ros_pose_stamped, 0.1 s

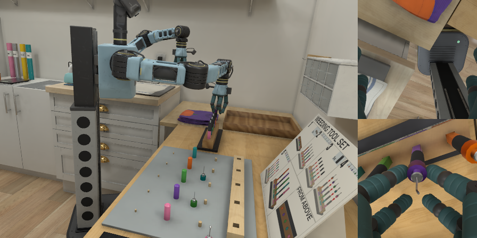R 538 -89 146, 0 0 -100, 71 70 0, 15, tips 19 -16 131, 19 16 131, -19 13 130, -19 -14 130. L 393 225 299, 0 0 -100, 0 -100 0, 112, tips 19 66 131, 19 -66 131, -19 -66 131, -19 66 131. Base. Camera 66 -1250 466, 22 93 -29, 98 -21 6
right_pose: {position: {x: 0.5382, y: -0.0888, z: 0.1458}, orientation: {x: -0.388, y: -0.922, z: 0.001, w: 0.002}}
right_gripper: {position: 0.0152}
right_thumb: {thumb_x: 0.0189, thumb_y: -0.0159, thumb_z: 0.1307}
right_index: {index_x: 0.0186, index_y: 0.0155, index_z: 0.1308}
right_middle: {middle_x: -0.0186, middle_y: 0.0130, middle_z: 0.1300}
right_ring: {ring_x: -0.0186, ring_y: -0.0137, ring_z: 0.1299}
left_pose: {position: {x: 0.3932, y: 0.2250, z: 0.2988}, orientation: {x: 1.000, y: 0.000, z: -0.001, w: 0.000}}
left_gripper: {position: 0.1117}
left_thumb: {thumb_x: 0.0186, thumb_y: 0.0661, thumb_z: 0.1310}
left_index: {index_x: 0.0186, index_y: -0.0661, index_z: 0.1310}
left_middle: {middle_x: -0.0186, middle_y: -0.0661, middle_z: 0.1310}
left_ring: {ring_x: -0.0186, ring_y: 0.0661, ring_z: 0.1310}
base: {forward: 0.0000, left: 0.0000, turn_left: 0.000}

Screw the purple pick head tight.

right_pose: {position: {x: 0.5305, y: -0.0932, z: 0.1462}, orientation: {x: -0.600, y: -0.800, z: 0.002, w: 0.002}}
right_gripper: {position: 0.0002}
right_thumb: {thumb_x: 0.0189, thumb_y: -0.0079, thumb_z: 0.1277}
right_index: {index_x: 0.0186, index_y: 0.0030, index_z: 0.1260}
right_middle: {middle_x: -0.0186, middle_y: 0.0033, middle_z: 0.1264}
right_ring: {ring_x: -0.0186, ring_y: -0.0036, ring_z: 0.1263}
left_pose: {position: {x: 0.3932, y: 0.2249, z: 0.2988}, orientation: {x: 1.000, y: 0.000, z: -0.001, w: 0.001}}
base: {forward: 0.0000, left: 0.0001, turn_left: 0.000}
